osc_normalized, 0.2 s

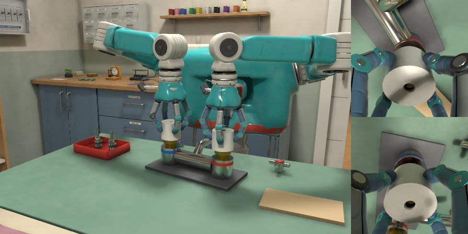R 477 -85 114, -1 0 -100, -67 74 0, 46, tips 0 -29 122, 30 0 123, 0 30 123, -29 0 123. L 514 68 114, 0 1 -100, -100 -3 0, 46, tips 0 29 123, 30 0 123, 0 -30 123, -30 0 123. Base. Camera 1262 230 338, -91 -35 -23, -36 93 0

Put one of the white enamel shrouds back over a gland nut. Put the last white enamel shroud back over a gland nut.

[-0.003, 0.001, -0.106, 0.000, 0.000, 0.000, 0.51, 0.000, 0.000, 0.000, 0.000, 0.000, 0.000, 0.000, 0.000, 0.000, 0.000, 0.000, 0.000, 0.005, 0.003, -0.108, 0.000, 0.000, 0.000, 0.51, 0.000, 0.000, 0.000, 0.000, 0.000, 0.000, 0.000, 0.000, 0.000, 0.000, 0.000, 0.000, 0.000, 0.000, 0.000]
